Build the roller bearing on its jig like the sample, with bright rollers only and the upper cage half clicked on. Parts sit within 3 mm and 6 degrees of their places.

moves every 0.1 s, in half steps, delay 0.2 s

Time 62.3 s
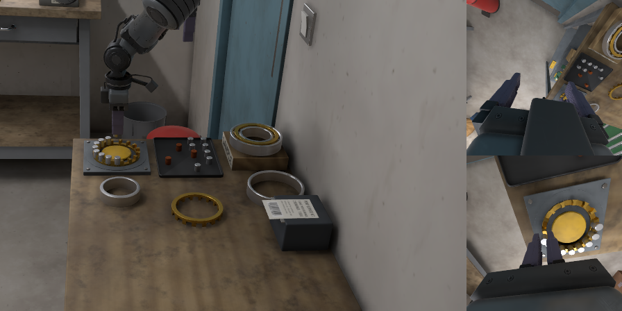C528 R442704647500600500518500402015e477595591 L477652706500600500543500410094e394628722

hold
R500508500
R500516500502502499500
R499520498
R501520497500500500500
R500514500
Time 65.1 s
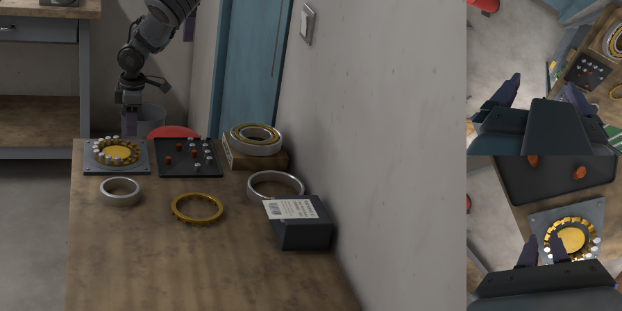C528 R457704649500600500513500401028e478592590 L477652706500600500543500410094e394628722

R598504512500508500500
R596504512500508500500
R594506511500508500500
R584508509500508500500
R570510507500508500500
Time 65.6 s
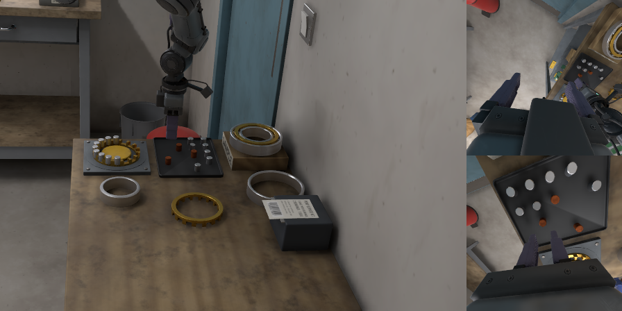C528 R481705651500600500506500400028e480588593 L477652706500600500543500410094e394628722

R543516507500508500500
R519520502499506498500
R504516500499504498500
R502510499
R500506500
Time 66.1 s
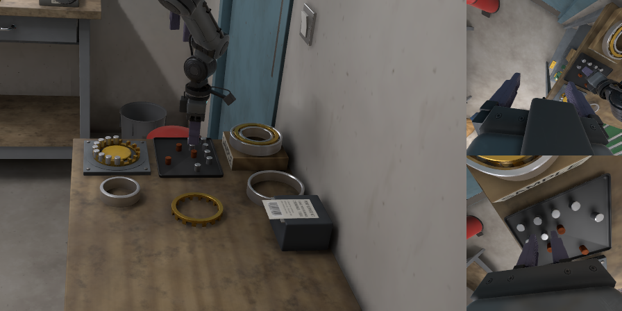C528 R494709653500600500499500400028e481590599 L477652707500600500543500410094e394628722

hold
hold
hold
hold
R500512500500500500485
R500522500
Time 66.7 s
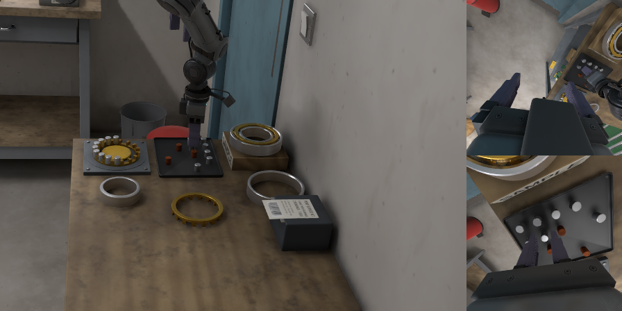C528 R494710653500600500498500400028e481591599 L477652706500600500543500410094e394628722

R498518501
hold
hold
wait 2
R500482500
R497462499
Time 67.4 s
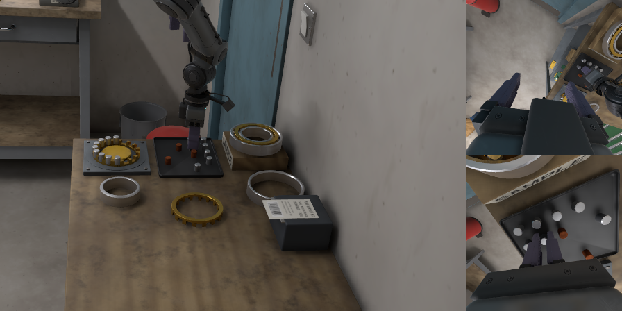C528 R494713653500600500498500400015e480592601 L477652706500600500543500410094e394628722

R478448495500504500500
R450446492500508500500e506470460
R426462488500508500500e500482462
R413482488500508500500e493500470
R406496487501510502500e489510476
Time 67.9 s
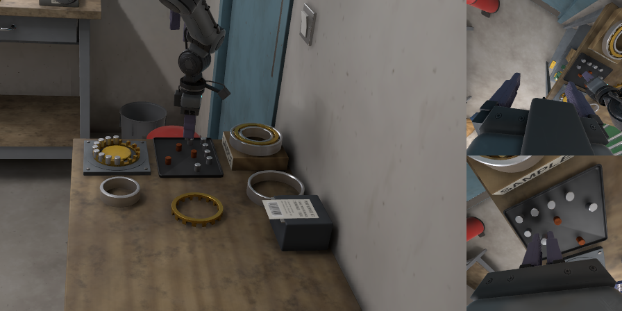C528 R486702652501600500494500400015e481586592 L477652706500600500543500410094e394628722

R408500488501510502500
R408500488500508500500
R408502488500508500500
R417504488500510500500
R433504489500508500500
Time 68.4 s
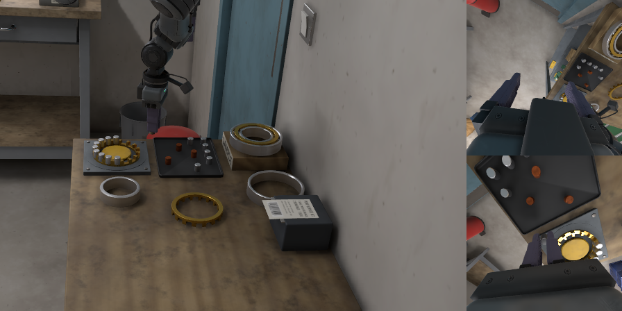C528 R461701648500600501486501401015e478591587 L477652707500600500543500410094e394628722

R457510493499506503500
R479516497499506503500
R494514501500504500500
R498510501
hold
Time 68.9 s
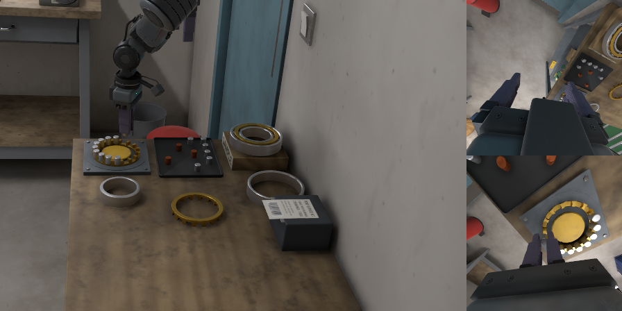C528 R448703646500600500479500402015e475595587 L477652707500600500543500410094e394628722

hold
R502500499
hold
hold
hold
